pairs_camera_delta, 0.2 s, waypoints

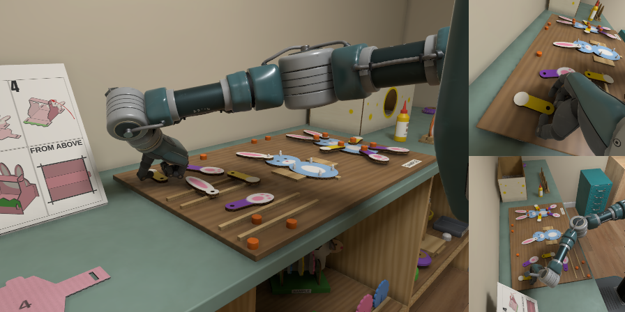R -165 45 825, -27 75 60, 78 -19 59, 22, tips 17 21 106, 17 72 108, 6 43 74, -10 40 66, -21 39 60. Base. Camera 312, 1 -95 -30

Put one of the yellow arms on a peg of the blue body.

position x=-1 y=+4 z=+2 rotation rx=+0.0 ry=-0.1 rz=+0.2 grip=+1 thumb thumb_x=+0 thumb_y=+0 thumb_z=+0 index index_x=+0 index_y=+0 index_z=+0 middle middle_x=+0 middle_y=+0 middle_z=-1 ring ring_x=+0 ring_y=+0 ring_z=+0 little little_x=+1 little_y=+0 little_z=-1 | base forward=+0 left=+0 turn_left=+0.0
